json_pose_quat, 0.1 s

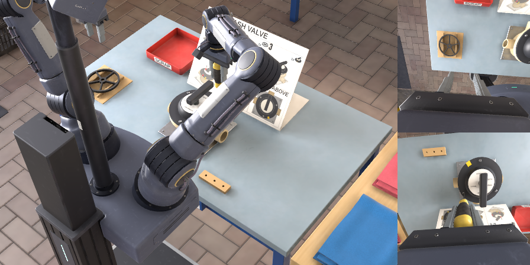R 459 -44 255, 0 0 -100, -1 100 0, 29. L 326 375 308, 0 0 -100, -1 -100 0, 46. Base. Camera -645 -980 1540, 50 47 -73, 65 -76 -5
{"right": {"position": [0.459, -0.044, 0.255], "rotation": [0.001, 0.007, -1.000, 0.002], "gripper": 0.029}, "left": {"position": [0.326, 0.375, 0.308], "rotation": [0.000, 1.000, -0.003, 0.000], "gripper": 0.046}, "base": [0.000, 0.000, 0.000]}

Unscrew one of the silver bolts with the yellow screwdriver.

{"right": {"position": [0.459, -0.043, 0.253], "rotation": [0.002, 0.031, -1.000, 0.000], "gripper": 0.000}, "left": {"position": [0.326, 0.376, 0.308]}, "base": [0.000, 0.000, 0.001]}
